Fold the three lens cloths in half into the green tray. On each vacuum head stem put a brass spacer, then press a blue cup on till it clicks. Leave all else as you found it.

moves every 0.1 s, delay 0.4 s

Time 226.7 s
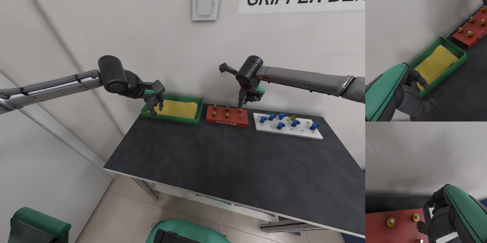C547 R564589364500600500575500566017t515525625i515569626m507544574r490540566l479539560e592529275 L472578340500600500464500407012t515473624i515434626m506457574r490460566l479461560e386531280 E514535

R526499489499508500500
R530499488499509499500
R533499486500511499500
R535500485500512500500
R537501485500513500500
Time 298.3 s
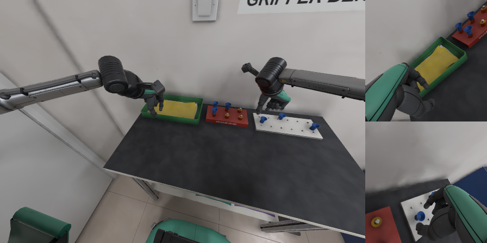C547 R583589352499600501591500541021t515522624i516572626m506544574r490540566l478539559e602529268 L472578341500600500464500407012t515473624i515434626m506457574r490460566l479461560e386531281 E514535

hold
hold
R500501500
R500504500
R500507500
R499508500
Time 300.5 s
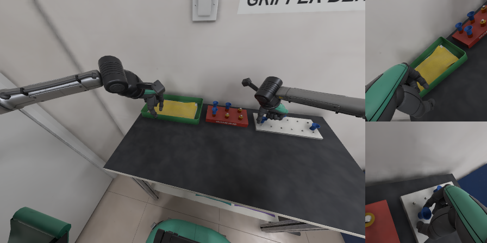C547 R586602350500600500591500541014t516526624i516567626m506544574r490540566l478539559e603534266 L472578341500600500464500407012t515473624i515434626m506457574r490460566l479461560e386531280 E514535

Rt500504500i501493500
Rt501503499i501495498
Rt501508497i502491496m500500498r500501498l501500498
Rt501513496i502488495m500500497r500500497
Rm500500497r500500497l501500497
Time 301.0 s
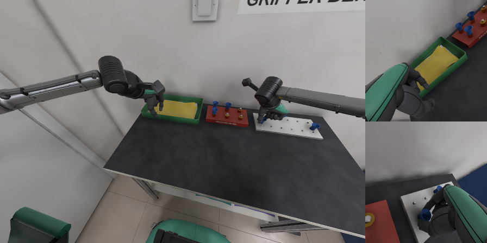C547 R586602350500600500591500541006t515530625i515559627m506544574r490540566l478539559e603534266 L472578341500600500464500407012t515473624i515434626m506457574r490460566l479461560e386531280 E514535

Rm500500497r500500497
Rm500500497r500500497l501500498
Rm500500497r500500497l500500498
hold
Rt502510497m500500497r500500497l500500498
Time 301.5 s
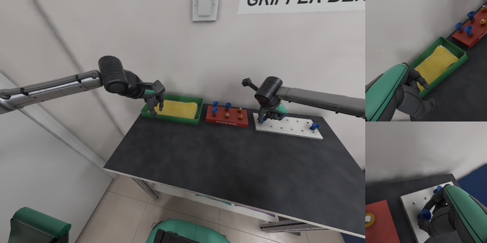C547 R586602350500600500591500541004t515532624i516557625m506544572r490540563l479539557e603534266 L472578341500600500464500407012t515473624i515434626m506457574r490460566l479461560e386531280 E514535

hold
Rm500500497r500501498l500501498
R500497500
R500491500m500500497r499501499l500501499
R500486500
R500484500m500501498r500501499l500501499
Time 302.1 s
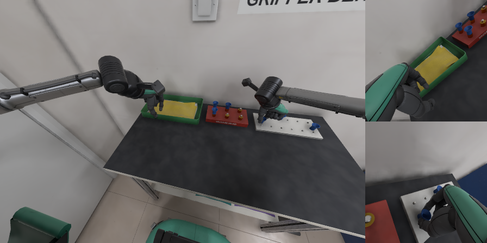C547 R586602350500600500591500541003t515532624i516556625m507544567r491540559l479540554e603534266 L472578341500600500464500407012t515473624i515434626m506457574r490460566l479461560e386531280 E514535

R499484500
R498484500499499500500
R492484501499498500500r499501499
R484483503500497500500
R476486503500496500500
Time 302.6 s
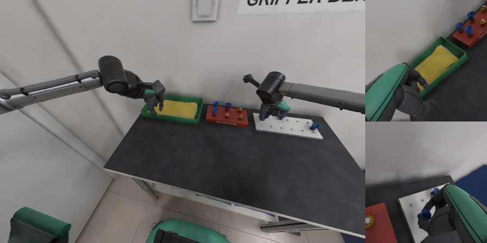C547 R586597350500600500591499541003t516533624i516556625m507544563r490541557l478541552e604532266 L472578341500600500464500407012t515473624i515434626m506457574r490460566l479461560e386531280 E514535

R473490503500494500500
R472494504500492501500
R471497505500490501500
R469498504500489500500
R469498504500489500500
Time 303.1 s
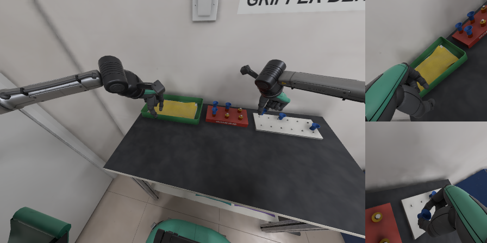C547 R580589351500600500589500545003t516533624i516556625m507545562r490542556l478542551e602529267 L472578341500600500464500407012t515473624i515434626m506457574r490460566l479461560e386531281 E514535

R470498504500490501500
R472499504500492501500
R475500503500495500500
R478501503
R482502502500499500500
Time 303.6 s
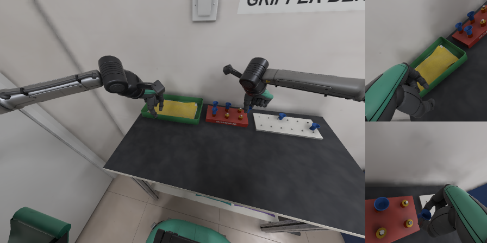C547 R564587353500600500580500560003t516533624i516556625m507545562r490542556l478542551e597528271 L472578341500600500464500407012t515473624i515434626m506457574r490460566l479461560e386531280 E514535

R484504502
R486506502
R488507501
R492505500
R496502500
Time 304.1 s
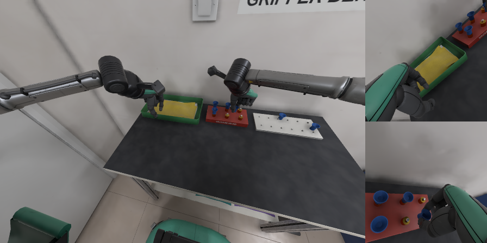C547 R552588355500600499575500566003t516533624i516556625m507545562r490542556l478542551e591528275 L472578341500600500464500407012t515473624i515434626m506457574r490460566l479461560e386531280 E514535

hold
hold
hold
R501500501
R501501502
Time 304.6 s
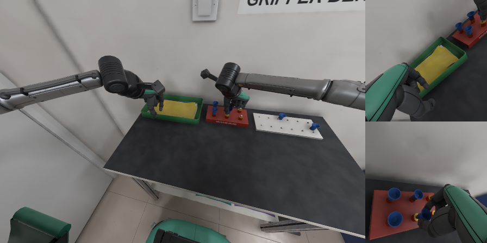C547 R546590355500600499575500566004t516532624i516557626m507545562r490542556l478542551e587530278 L472578341500600500464500407012t515473624i515434626m506457574r490460566l479461560e386531280 E514535

R501502502
R501503501
R501503500
R500503499
R500503499
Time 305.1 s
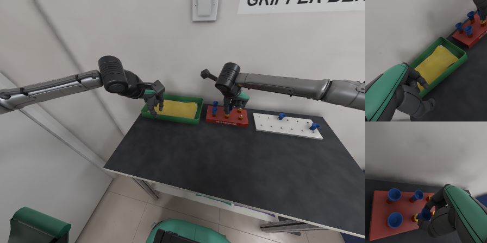C547 R547591356500600499575501566005t516531624i516557626m507545562r490542556l478542551e587530278 L472578341500600500464500407012t515473624i515434626m506457574r490460566l479461560e386531280 E514535

R500503500
R500503500
R500503500
R500503500
R500503500
